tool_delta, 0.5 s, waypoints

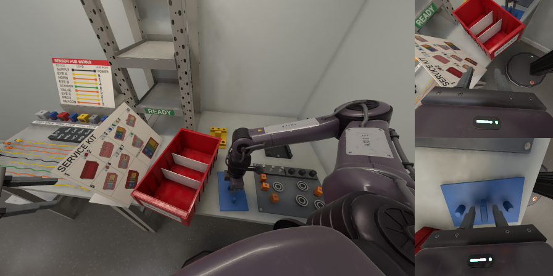R 116 612 296, 1 100 0, 1 0 -100, 40. L -388 339 146, 46 77 45, 46 23 -86, 50. Base. Head -24 45. Camera 645, 0 71 70, 100 0 0

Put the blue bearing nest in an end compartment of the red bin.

R500501507500499499460 L501500500 B499500500 E501500
